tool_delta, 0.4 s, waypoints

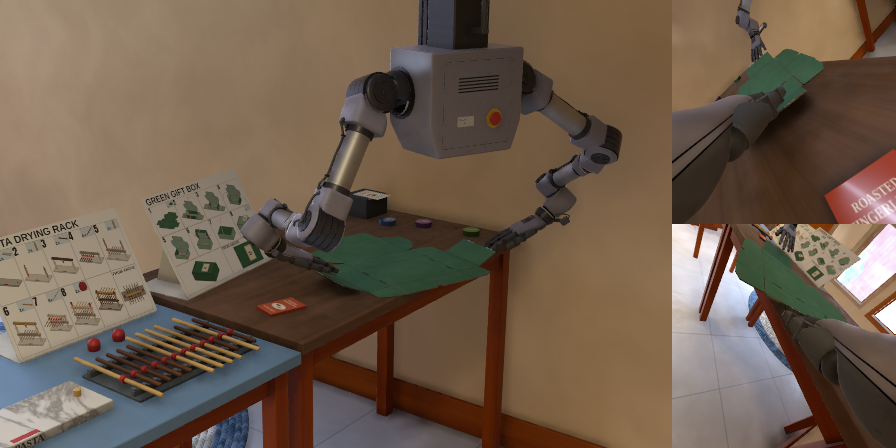R 568 916 2743, -15 99 -3, -98 -15 -14, 29, tips 56 104 75, 30 143 97, 5 154 102, -20 144 98, -44 122 86. L -87 887 2399, 13 99 7, -85 15 -51, 28, tips 56 -104 74, 30 -143 97, 5 -151 106, -20 -144 98, -44 -120 88. Base. Camera 1707, 0 28 96, 100 0 0

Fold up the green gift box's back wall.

R508547524494502486500t500500500i500500500m500500500r500500500l500500500 L500501510499499500499t500499500i500500500m500497496r500500500l500498497 B500500500
